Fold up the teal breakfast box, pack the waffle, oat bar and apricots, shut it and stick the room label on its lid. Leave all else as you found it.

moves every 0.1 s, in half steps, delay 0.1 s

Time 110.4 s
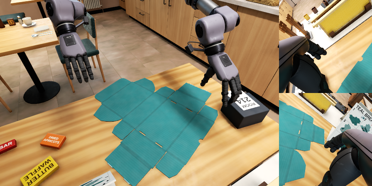C541 R443587389500600500546500411096t515488623i526605624m505606625r484606622l460602603e386522476 L563601367500600500454500589096t515512623i526395624m505394625r484394622l460398603e550529468

hold
B495499496
B483498486
B468497473
B455496463
B446495456
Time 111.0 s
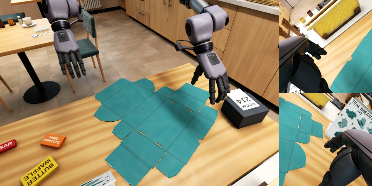C541 R432586399500600500541500409096t515488623i526605624m505606625r484606622l460602603e381522486 L550601371500600500459500591096t515512623i526395624m505394625r484394622l460398603e545529472

B445495455
B448495457
B458496465
B472497477
B489499491
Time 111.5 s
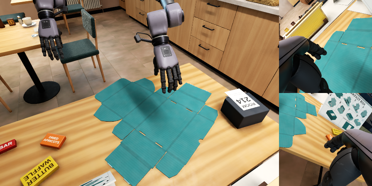C541 R402587434500600500527500404096t515488623i526605624m505606625r484606622l460602603e365522528 L515601388500600500473500596096t515512623i526395624m505394625r484394622l460398603e525529488

hold
hold
hold
hold
hold
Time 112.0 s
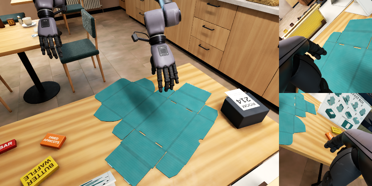C541 R402587435500600500526500404096t515488623i526605624m505606625r484606622l460602603e364522532 L514601388500600500474500596096t515512623i526395624m505394625r484394622l460398603e523529490

hold
R488520460503492512500t500503501i500497501m500497500r500497500l501498501 L531480472483498491500t500497501i500503501m500503500r500504500l501502501
R480540418506482521500t500507501i499493501m500493500r501493500l501495503 L562460442466496483500t500494501i499507501m500507500r501507500l501505503
R500542394509470518500t500510501i499491501m500490500r501490500l502493503 L578444427458496479500t500491501i499509501m500510500r501509500l502507503
R519534394512462513500t500510500i499490500m500489500r501490500l501494503 L572438433456498480500t500489500i499510500m500511500r501510500l501506503
R543518404510458505500t500510500i499491500m500489500r501490500l501494503 L563434440456502480500t500489500i499509500m500511500r501510500l501506503
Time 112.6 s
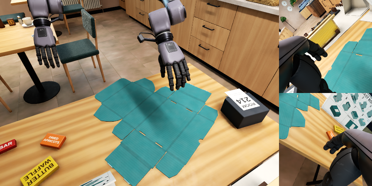C541 R399593421490599504538507408089t515495624i525598626m505600625r485599622l461597606e375534519 L525593378510597480473522594089t515506624i525402626m505401625r485401622l461403606e526529489

R565506408506454498500t500510500i499490500m500489500r501490500l501494503 L562428442454506478500t500489500i499510500m500511500r501511500l501506503
R579492414503452495500t500511500i499490500m500490500r501489500l502492502 L556420444454512478500t500490500i499510500m500510500r501511500l502508502
R582480426500452492500t500506500i499490500m500495500r501494500l502491501 L546418451456516480500t500494500i499510500m500505500r501506500l502509501
R585472433497454490500t500504500i500497500m500495500r500495500l501496500 L538416458458518479500t500496500i500503500m500505500r500505500l501504500
R579468441495458491500t500504500i500497500m500496500r500496500 L530422466463522482500t500496500i500503500m500504500r500504500
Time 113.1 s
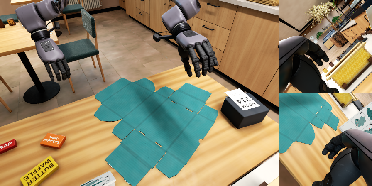C541 R416594397489599504573511432058t515510624i524582626m505584625r486583622l464585610e397541490 L541573361524578442488562578058t515490624i524418626m505416625r486417622l464415610e532528487

R559472460495468491500t500510499i500496499l500498499 L517442478473518487500t500495500i500502500m500501500l500502499
R537482477496480493500t499500500i500499500m500499500r500499500l500499500 L511464488483512491500t501483498i499510499m500504499l501503500
R521488487497488497500t500501500i500499500m500499500l501497500 L499480496489510493500t500499500i500501500m500501500l500502500
R523488487497490497500t500498500i500501500 L501484496490510495500i500498500l500501500e489500499
R523488487497488497500 L505480494492508494500e481500499
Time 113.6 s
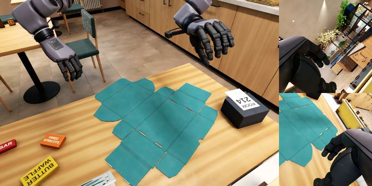C541 R430588387495600498588504453050t515514624i523579626m505580625r486580622l465582609e407539477 L545559355523560423507578563040t516478624i523425625m505421625r486421622l465419609e537526486

R521486486497488497500 L503478495493508496500e498498499
R523486485497488497500 L503476495492508494500e518498499
R543474477496480493500 L505466496486518489500
R567456466490468488500 L501450496482530482500
R582442459485460486500 L498448501483540478500
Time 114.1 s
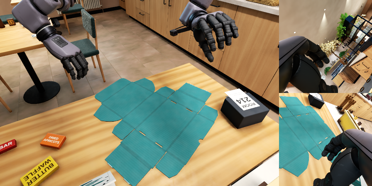C541 R438583383500600495594499465050t515515624i523579625m505579625r486580622l465580609e412536471 L545552353518551416518582554049t515485624i523421626m505420625r486421622l465420609e538526486

R583438463485458486500 L494458508487544477500
R580434468485458486500 L495474518495544476500
R579430472483460486500 L496484522501544475500
R579428477481460485500r500499500 L498496530507542475500
R577426477481462485500 L507506538514542475500
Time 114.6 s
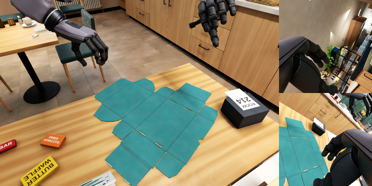C541 R461566373517597484599484504050t515515624i523579625m505579625r486580622l465580609e424526456 L543542356493542410554578533049t515485624i523421626m505420625r486421622l465420609e546524484

R554446486486472489500 L513518544522540475500
R521478494 L524522545526536476500
R502498501499498498500 L530528554532532474500
L542530557536526473500
L550528562540522474500
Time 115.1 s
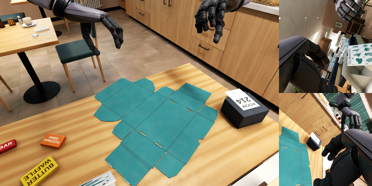C541 R473555370528594479594478526050t515515624i523579625m505579625r486579622l465580609e430519450 L547547368477562425579557523049t515485624i523421626m505420625r486421622l465420609e554520483

L559526564541518475500
L564524567543514475500
L568520569545512474500
L550510550534506482500
L521502521
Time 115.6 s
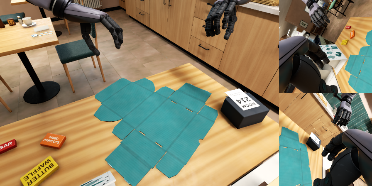C541 R472555370528594479594477525050t515515624i523579625m505579625r486579622l465580609e430519450 L563555387485589457593527525049t515485624i523421626m505420625r486421622l465420609e560517483

hold
L500502500
hold
hold
hold
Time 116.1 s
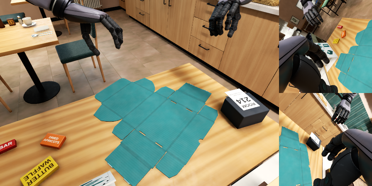C541 R472555370528594479594477525050t515515624i523579625m505579625r486579622l465580609e430519450 L566555390488592463594522526050t515485624i523421626m505420625r486421622l465420609e561517483

hold
R500506500 L500506500
R500516500e500514500 L498516501e499514498
R500526500e500528500 L498526501e499528498
R500534500e500538500 L499536502e500538500
R500540500e500538500 L500540500e500538500
R500550500e500540500 L502550499e499538498
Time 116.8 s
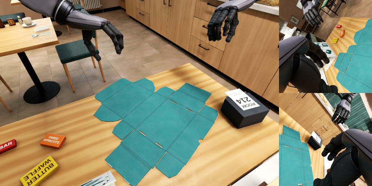C541 R472561370528594479594477525050t515515624i523579625m505579625r486579622l465580609e430524450 L565561390488592464594522526050t515485624i523421626m505420625r486421622l465420609e561522483

R500550500e500540500 L500548500e499538498
R500544500e500540500 L500544500e500540500
R500534500e500540500 L500536500e500538500
R500536500e500538500 L500536500e500538500
R500538500e500538500 L500538500e500538500
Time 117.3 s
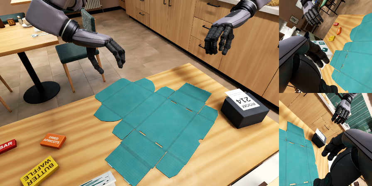C541 R473573370528594479594477525050t515515624i523579625m505579625r486579622l465580609e430535450 L565573390488592463594523526050t515485624i523421626m505420625r486421622l465420609e561532483

R500536500e500538500 L500538500e499538498
R500536500e500540500 L500536500e499538498
R500536500e500538500 L500534500e499538498
R500540500e500538500 L500540500e500538500
R499538498e499540498 L500540500e500538500
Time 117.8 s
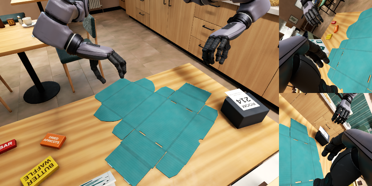C541 R473583370528594479594477525050t515515624i523579625m505579625r486579622l465580609e430545450 L566582390488592463594522526050t515485624i523421626m505420625r486421622l465420609e561542483

R500540500e500540500 L500540500e499540498
R500538500e500542500 L500538500e500540500
R500540500e500542500 L500538500e500540500
R500540500e500540500 L500540500e500540500
R500540500e500540500 L500542500e500538500
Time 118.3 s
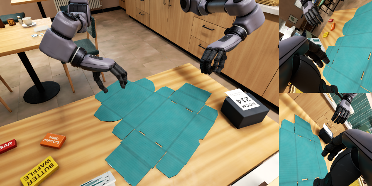C541 R472593370528594479594477525050t515515624i523579625m505579625r486579622l465580609e430556450 L565593390488592463594522526050t515485624i523421626m505420625r486421622l465420609e561553483

R500538500e500540500 L500538500e500538500
R500538500e500540500 L500538500e500540500
R500540500e500540500 L500540500e500540500
R500542500e500540500 L500542500e500540500
R500540500e500540500 L500538500e500538500
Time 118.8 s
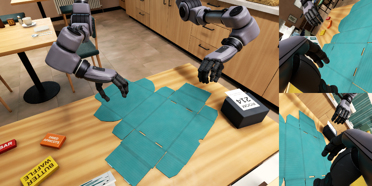C541 R473604370528594479594477525050t515515624i523579625m505579625r486579622l465580609e430566450 L566604390488592463594522526050t515485624i523421626m505420625r486421622l465420609e561564483

R500538500e500540500 L500538500e500538500
R500538500e500540500 L500538500e500540500
R500534500e500540500 L500534500e500538500
R500528500e499540498 L500528500e502540499
R500516500e499528498 L500518500e502528499
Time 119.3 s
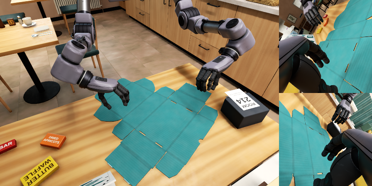C541 R473614370528594479594477525050t515515624i523579625m505579625r486579622l465580609e430577450 L565614390488592463594523526050t515485624i523421626m505420625r486421622l465420609e561574483

R500508500e500512500 Le500512500
hold
hold
hold
R504532499493502496500 L504534499491500498500
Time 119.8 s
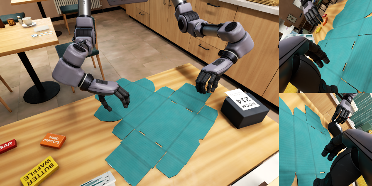C541 R472617370528594479594477525050t515515624i523579625m505579625r486579622l465580609e430581450 L566616390488592463594522526050t515485624i523421626m505420625r486421622l465420609e561578483

R505562496486504494500 L508564498482498497500
R504582499486504494500 L507584502483496499500
R504580499490502495500 L504580501487496500500
R503558497 L501558496
R501534498 L501534496498500499500
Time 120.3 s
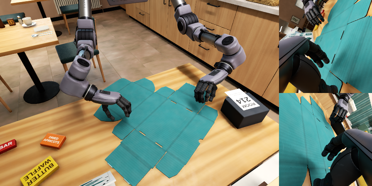C541 R474632369532590470594475525050t515515624i523579625m505579625r486579622l465580609e430584453 L567632390490588454594524525050t515485624i523421626m505420625r486421622l465420609e561581486

R499516498 L499516498
R499514502 L497514505
Rt500497501 Lt501503501
Rt501495502 Lt502504501
R504510505
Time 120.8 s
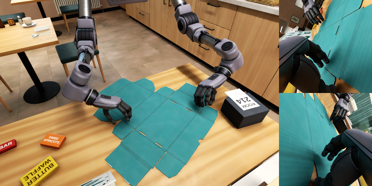C541 R474635368531590469594476525047t514518623i523579625m505579625r486579622l465580609e430583453 L567635389491587452594523525047t513483624i523421626m505420625r486421622l465420609e561580485

R514510511t501494502 L488510503t503505501
R523508516504500499500t501494501 L480508502t503506501
R529508521506498498500t502496500 L475506501
R532506522506498498500 L476506505504502505500t504501500
R522506518t505504500 L482506518508504506500t505497500
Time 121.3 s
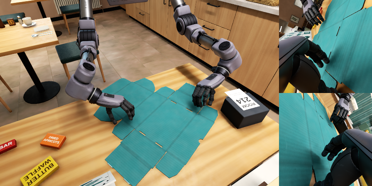C541 R477635370530590470594477525056t512508625i523579625m505579625r486579622l465580609e433585454 L565635388492588452594523525055t513491625i523421626m505420625r486421622l465420609e559582486

R514506513t506505500 L489506534512504507500t505495500
R511508509t505506500 L495506547517504508500t505496500
R513508509t505507500 L497506553519504507500t505497500
R513508509501500498500t505507500 L497506555519504509500
R511508507t505507500 L492506557522506510500
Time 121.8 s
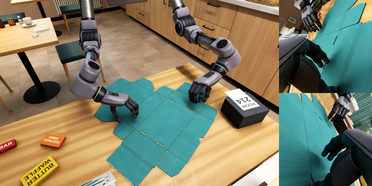C541 R481634371530591471594477525054t514510624i523579625m505579625r486579622l465580609e435586456 L562635396487592462594524524050t514486624i523421626m505420625r486421622l465420609e559586489

R509508503t504507500 L487506560524506510500
R509508503499500498500 L481506562524506510500t504500501
R509508502t503507500 L477506563524506512500
R507508502499500496500t502506500 L473506562524506512500
R504508501 L466506562522506510500
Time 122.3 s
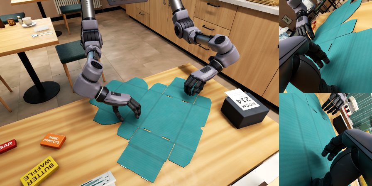C541 R483634371530590469594477525050t517514624i523579625m505579625r486579622l465580609e436586456 L558634411478596481593526524049t516485625i523421626m505420625r486421622l465420609e559591495

R502508499499500498500t501504500 L459506564517506508500
R504508499499500498500 L457508565511504507500t502500500
R506506500t500501500 L456506563t501500500
R509506502499500498500 L455508566t501499500
R510506505t500499500 L453508566
